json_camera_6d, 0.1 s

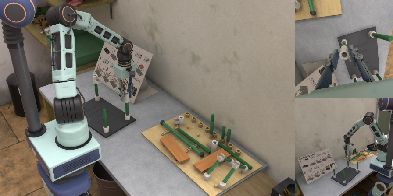R -106 -12 1820, 1 83 56, -72 39 -57, 39. Base. Camera 2012, -1 -83 -56
{"arm": {"position": [-0.106, -0.012, 1.820], "rotation": [0.691, 0.394, -0.606, -0.723, 0.393, -0.568], "gripper": 0.039}, "base": [0.000, 0.000, 0.000]}

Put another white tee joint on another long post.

{"arm": {"position": [-0.106, -0.015, 1.819], "rotation": [0.691, 0.394, -0.606, -0.722, 0.393, -0.569], "gripper": 0.039}, "base": [0.000, 0.000, 0.000]}
